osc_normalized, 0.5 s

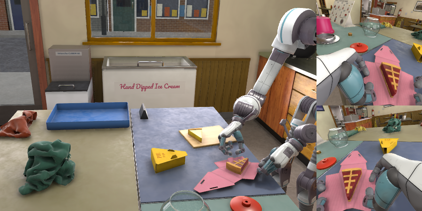R 689 66 29, 17 59 -79, 96 -27 1, 9, tips 24 35 132, 27 75 134, 9 55 82. L 670 203 28, 35 -52 -78, -84 -55 -1, 12, tips 25 -34 134, 26 -79 135, 9 -55 82. Base. Camera 1599 901 722, -48 -80 -36, -86 50 3

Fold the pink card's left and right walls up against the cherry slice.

[0.001, 0.012, 0.012, -0.027, -0.005, -0.003, 1.00, 0.001, 0.037, 0.010, 0.004, -0.027, 0.011, 0.000, -0.007, 0.067, 0.005, -0.009, 0.013, 0.020, 0.010, -0.011, 0.86, -0.006, 0.007, 0.001, -0.006, -0.006, 0.005, 0.000, 0.002, 0.010, 0.000, 0.000, 0.000]
